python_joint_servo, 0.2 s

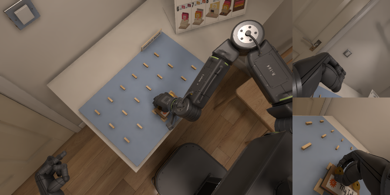R joints 99 28 -119 127 44 -77 113, 442 -59 46, 0 0 -100, 100 -5 0, 17, tips 13 24 104, 20 53 105, 6 54 105, -8 36 47, -18 35 42. L joints 9 58 17 115 104 -41 62, 505 290 340, 25 -97 1, -97 -25 1, 0, tips 18 -37 67, 15 -40 105, 5 -37 63, -8 -34 56, -19 -32 50. Torso joints 698. Camera 342 179 868, 20 -26 -94, -74 -67 3
right.servo_j([1.724, 0.494, -2.073, 2.209, 0.762, -1.345, 1.979])
right.gripper.move(0.017)
right.move_thumb(0.013, 0.024, 0.104)
right.move_index(0.020, 0.053, 0.105)
right.move_middle(0.006, 0.054, 0.105)
right.move_ring(-0.008, 0.036, 0.047)
right.move_little(-0.018, 0.035, 0.042)
left.servo_j([0.157, 1.019, 0.292, 2.010, 1.820, -0.711, 1.076])
left.gripper.move(0.000)
left.move_thumb(0.018, -0.037, 0.067)
left.move_index(0.015, -0.040, 0.105)
left.move_middle(0.005, -0.037, 0.063)
left.move_ring(-0.008, -0.034, 0.056)
left.move_little(-0.019, -0.032, 0.050)
torso.move(0.698)

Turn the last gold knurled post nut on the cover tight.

right.servo_j([1.740, 0.492, -2.090, 2.211, 0.763, -1.324, 1.974])
right.move_thumb(0.012, 0.024, 0.104)
right.move_index(0.020, 0.053, 0.106)
right.move_middle(0.006, 0.055, 0.105)
right.move_ring(-0.009, 0.035, 0.047)
left.servo_j([0.156, 1.018, 0.293, 2.010, 1.820, -0.711, 1.076])
left.move_index(0.014, -0.040, 0.105)
left.move_ring(-0.008, -0.033, 0.056)
left.move_little(-0.019, -0.032, 0.051)
